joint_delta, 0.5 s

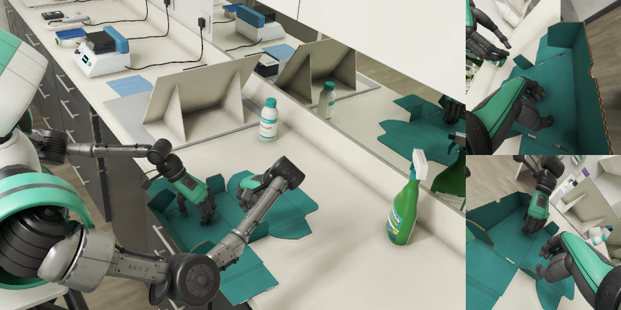R joints 55 21 -34 68 76 -91 -69, 549 -104 117, 6 2 -100, -7 100 2, 18, tips 15 32 123, 21 63 124, 4 66 125, -12 67 122, -28 69 109. L joints 32 31 -46 103 47 -64 -16, 461 42 18, 10 5 -99, -50 87 0, 44, tips 15 -17 125, 21 -76 125, 4 -76 125, -12 -77 122, -28 -79 109. Torso joints 360. Base. Camera -33 -843 956, 47 67 -58, 84 -54 5

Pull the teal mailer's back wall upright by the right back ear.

R552429472279484534325506t500496501i500503501m500500500r500500500l501500500 L499496493485498503494507t500502500i501490501m500499500r500500500l500500500 B500500500
